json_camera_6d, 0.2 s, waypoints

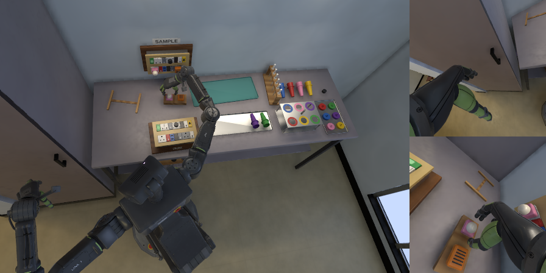R -223 -277 1542, -10 42 90, -99 -1 -11, 55, tips 15 12 124, 24 82 126, 6 82 125, -10 40 66, -21 39 60. L -665 240 996, -11 42 90, 63 73 -27, 96, tips 15 12 123, 21 -106 124, 4 -106 125, -13 -107 122, -28 -104 102. Base. Camera 1377, 11 -42 -90
{"right": {"position": [-0.223, -0.277, 1.542], "rotation": [0.040, 0.909, -0.416, -0.994, -0.007, -0.111], "gripper": 0.055, "thumb": [0.015, 0.012, 0.124], "index": [0.024, 0.082, 0.126], "middle": [0.006, 0.082, 0.125], "ring": [-0.010, 0.040, 0.066], "little": [-0.021, 0.039, 0.060]}, "left": {"position": [-0.665, 0.240, 0.996], "rotation": [0.772, -0.535, 0.345, 0.627, 0.733, -0.266], "gripper": 0.096, "thumb": [0.015, 0.012, 0.123], "index": [0.021, -0.106, 0.124], "middle": [0.004, -0.106, 0.125], "ring": [-0.013, -0.107, 0.122], "little": [-0.028, -0.104, 0.102]}, "base": [0.000, 0.000, 0.000]}

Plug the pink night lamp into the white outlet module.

{"right": {"position": [-0.229, -0.271, 1.556], "rotation": [0.040, 0.910, -0.413, -0.993, -0.012, -0.121], "gripper": 0.055, "thumb": [0.015, 0.012, 0.124], "index": [0.024, 0.082, 0.126], "middle": [0.006, 0.082, 0.125], "ring": [-0.010, 0.040, 0.066], "little": [-0.021, 0.039, 0.060]}, "left": {"position": [-0.665, 0.240, 0.996], "rotation": [0.772, -0.535, 0.344, 0.627, 0.733, -0.266], "gripper": 0.096, "thumb": [0.015, 0.012, 0.123], "index": [0.021, -0.106, 0.124], "middle": [0.004, -0.106, 0.125], "ring": [-0.013, -0.107, 0.122], "little": [-0.028, -0.104, 0.102]}, "base": [0.000, 0.000, 0.000]}
